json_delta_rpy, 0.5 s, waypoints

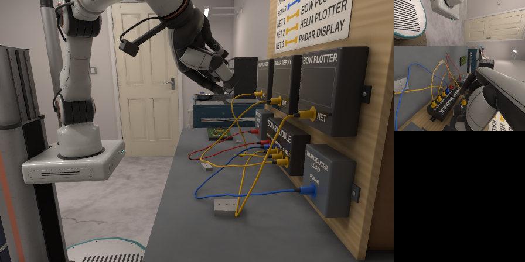R 550 -391 1128, 75 5 -66, -19 97 -15, 19, tips 24 38 155, 24 94 157, 9 62 106, -14 57 93, -30 56 85. Base. Camera 448 -959 1175, 5 97 -23, 100 -5 -1

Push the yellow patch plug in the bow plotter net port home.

{"arm": {"position": {"x": 78.1, "y": -56.5, "z": 5.0}, "rotation": {"roll": -6.7, "pitch": -4.5, "yaw": -12.6}, "grip": 0.11, "thumb": {"thumb_x": 0.3, "thumb_y": 2.9, "thumb_z": -1.2}, "index": {"index_x": 0.6, "index_y": -4.6, "index_z": -1.4}, "middle": {"middle_x": -1.0, "middle_y": 0.0, "middle_z": 0.0}, "ring": {"ring_x": -1.0, "ring_y": 0.0, "ring_z": -0.2}, "little": {"little_x": 0.0, "little_y": -1.0, "little_z": 0.0}}}
